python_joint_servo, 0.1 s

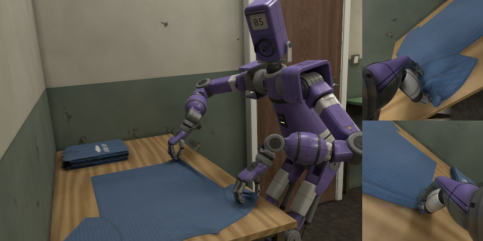R joints 101 64 -103 115 -147 53 -104, 499 -248 835, 0 0 -100, 100 -3 0, 0, tips 14 44 122, 22 55 126, 3 54 125, -13 48 121. L joints 16 49 -8 127 27 -67 34, 417 270 816, 1 -1 -100, -100 3 -1, 62, tips 15 -9 124, 21 -85 126, 4 -86 125, -12 -84 121. Torso joints 427. Base. Camera 1013 1213 1361, -34 -91 -21, -93 36 -7
right.servo_j([1.762, 1.121, -1.794, 2.007, -2.563, 0.933, -1.822])
right.gripper.move(0.000)
right.move_thumb(0.014, 0.044, 0.122)
right.move_index(0.022, 0.055, 0.126)
right.move_middle(0.003, 0.054, 0.125)
right.move_ring(-0.013, 0.048, 0.121)
left.servo_j([0.281, 0.860, -0.142, 2.222, 0.463, -1.173, 0.589])
left.gripper.move(0.062)
left.move_thumb(0.015, -0.009, 0.124)
left.move_index(0.021, -0.085, 0.126)
left.move_middle(0.004, -0.086, 0.125)
left.move_ring(-0.012, -0.084, 0.121)
torso.move(0.427)
base.move(0.000, 0.000, 0.000)

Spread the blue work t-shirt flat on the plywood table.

right.servo_j([1.763, 1.121, -1.794, 2.006, -2.562, 0.933, -1.823])
right.move_thumb(0.020, 0.076, 0.104)
right.move_index(0.019, 0.031, 0.114)
right.move_middle(0.004, 0.043, 0.120)
right.move_ring(-0.013, 0.049, 0.121)
left.servo_j([0.299, 0.853, -0.155, 2.205, 0.463, -1.174, 0.583])
left.gripper.move(0.024)
left.move_thumb(0.017, -0.040, 0.119)
left.move_index(0.021, -0.067, 0.124)
left.move_middle(0.004, -0.077, 0.124)
left.move_ring(-0.012, -0.080, 0.121)
